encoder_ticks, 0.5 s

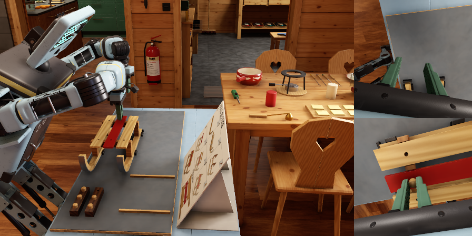R joints 138 -1 -96 93 -74 83 -87, 408 93 129, 1 0 -100, -1 -100 0, 14. L joints 142 73 -93 128 106 -100 -54, 382 326 168, 0 -1 -100, 94 -34 0, 44. Torso joints 359. Base. Camera 746 -1314 777, -5 91 -42, 100 5 -1
3616,2033,957,3108,1210,2992,1062,14,3666,2877,989,3501,3259,913,1433,44,359,0,0,2048

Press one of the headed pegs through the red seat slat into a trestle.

3599,2030,941,3113,1192,2976,1067,0,3665,2877,989,3499,3259,913,1432,44,359,0,0,2048
